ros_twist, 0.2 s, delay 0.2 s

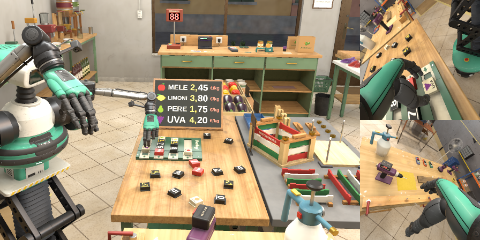R 515 -153 462, 0 0 -100, 100 0 0, 96, tips 15 -12 123, 21 106 124, 4 106 125, -13 107 122, -28 104 102. L 140 549 60, -2 -2 -100, -61 79 0, 49, tips 15 -15 124, 24 -79 125, 6 -79 125, -10 -40 66, -22 -40 59. Base. Camera 1191 -678 775, -54 77 -35, 82 58 2

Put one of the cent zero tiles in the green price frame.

right_twist: {linear: {x: 0.000, y: 0.000, z: 0.000}, angular: {x: 0.00, y: 0.00, z: 0.00}}
right_gripper: {position: 0.096}
right_thumb: {thumb_x: 0.000, thumb_y: 0.000, thumb_z: 0.000}
right_index: {index_x: 0.000, index_y: 0.000, index_z: 0.000}
right_middle: {middle_x: 0.000, middle_y: 0.000, middle_z: 0.000}
right_ring: {ring_x: 0.000, ring_y: 0.000, ring_z: 0.000}
right_little: {little_x: 0.000, little_y: 0.000, little_z: 0.000}
left_twist: {linear: {x: 0.217, y: 0.059, z: 0.031}, angular: {x: -0.13, y: 0.09, z: 0.94}}
left_gripper: {position: 0.053}
left_thumb: {thumb_x: 0.000, thumb_y: 0.000, thumb_z: 0.000}
left_index: {index_x: 0.000, index_y: 0.000, index_z: 0.000}
left_middle: {middle_x: 0.000, middle_y: 0.000, middle_z: 0.000}
left_ring: {ring_x: 0.000, ring_y: 0.000, ring_z: 0.000}
left_little: {little_x: 0.000, little_y: 0.000, little_z: 0.000}
cmd_vel: {linear: {x: 0.000, y: 0.000}, angular: {z: 0.00}}
